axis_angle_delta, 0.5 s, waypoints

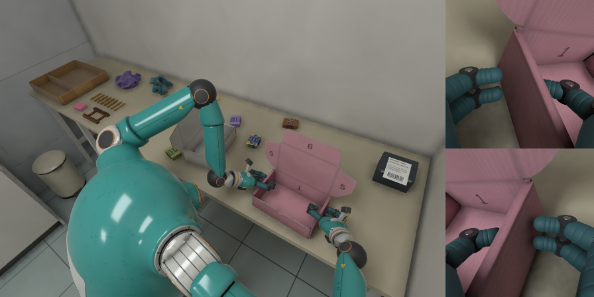R 522 -280 46, 54 69 -48, 60 -72 -35, 32, tips 0 -27 129, 12 22 130, -12 22 131. L 473 -68 41, 81 -34 -49, -16 -92 36, 35, tips 0 27 129, 12 -25 130, -12 -26 130. Base. Camera 19 -471 855, 38 59 -71, 78 -61 -10

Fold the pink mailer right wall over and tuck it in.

right position: 0.0 -0.1 0.0; rotation: 0.35 -0.78 -0.52 0.8; gripper: 2.4; thumb: 0.0 0.0 0.0; index: 0.0 -0.9 0.0; middle: 0.0 -0.9 0.0
left position: 0.0 0.0 0.0; gripper: 3.5; thumb: 0.0 0.0 0.0; index: 0.0 0.0 0.0; middle: 0.0 0.1 0.0
base: 0.0 0.0 0.0
